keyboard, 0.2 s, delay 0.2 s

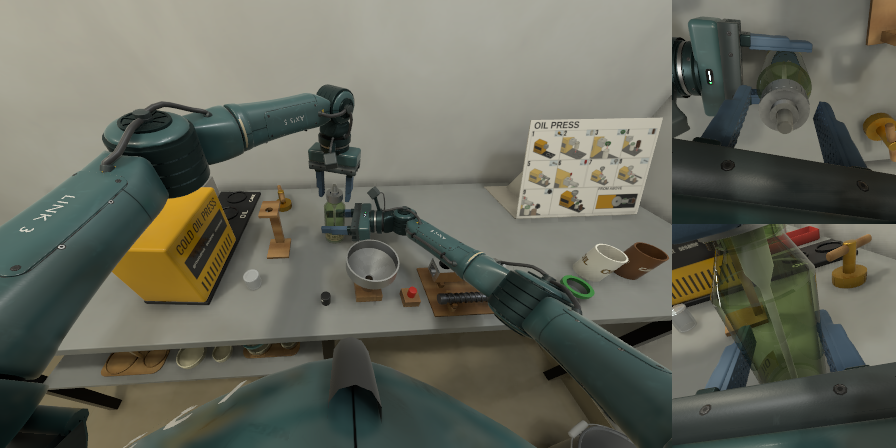R -22 430 477, -97 16 17, 17 0 98, 57. L -3 332 475, 0 100 0, -95 0 31, 60. Base. Head 3 43. Camera 490, 0 68 74, 100 0 0

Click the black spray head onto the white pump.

R> x10 L> a2 r26 s7 i1 q4
